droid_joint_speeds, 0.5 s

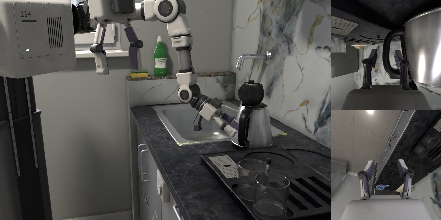R joints 136 1 75 -1 -55 19, 670 -257 389, 11 0 -99, 33 94 3, 61. L joints 100 10 91 -12 51 -1, 714 309 99, 87 -3 -50, 5 100 3, 46. Torso joints 790. Camera 1056 -725 470, -50 82 -27, 85 52 -1

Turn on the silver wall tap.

[-0.01, 0.00, -0.01, 0.00, 0.00, 0.00, 0.36, 0.25, 0.28, 0.58, 0.30, 0.39, -0.27, 0.44, 0.000]
